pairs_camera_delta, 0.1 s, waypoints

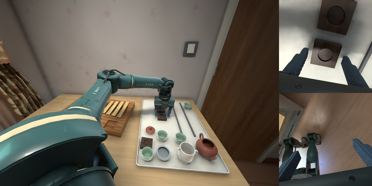R 456 209 -61, 0 88 48, 65 37 -67, 110. L 143 134 662, 0 88 48, 100 4 -6, 70. Base. Head 50 29. Camera 1269, 0 -88 -48

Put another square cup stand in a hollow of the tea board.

R: position x=+0 y=+0 z=+0 | L: position x=+0 y=+9 z=+5 rotation rx=+0.2 ry=+0.6 rz=+0.1 | base forward=+0 left=+0 turn_left=+0.0 | head pan=+0.1 tilt=+0.0
